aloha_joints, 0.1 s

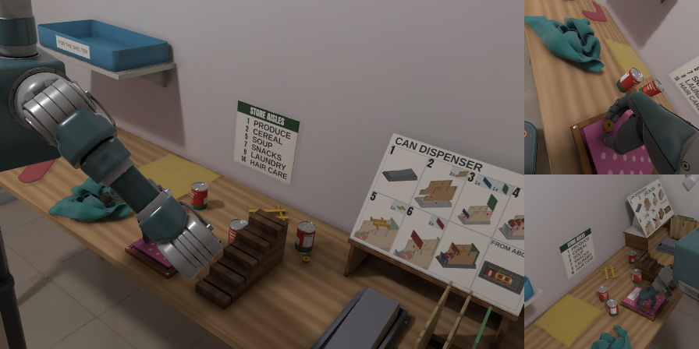R joints 30 45 -83 121 14 -50 38, 324 -2 48, -1 0 -100, 65 76 -1, 27, tips 15 26 124, 24 68 125, 7 68 126, -10 41 66, -21 40 59. Torso joints 829. Base. Camera -227 -974 861, 63 62 -47, 73 -68 10
[0.531, 0.788, -1.457, 2.109, 0.241, -0.868, 0.659, 0.28, 0.015, 0.026, 0.124, 0.024, 0.068, 0.125, 0.007, 0.068, 0.126, -0.010, 0.041, 0.066, -0.021, 0.040, 0.059, 0.829, 0.000, 0.000, 0.000]

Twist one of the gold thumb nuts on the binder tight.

[0.818, 0.806, -1.688, 2.023, 0.682, -0.613, 0.169, 0.28, 0.015, 0.026, 0.124, 0.024, 0.068, 0.125, 0.007, 0.068, 0.126, -0.010, 0.041, 0.066, -0.021, 0.040, 0.059, 0.829, 0.000, 0.000, 0.000]
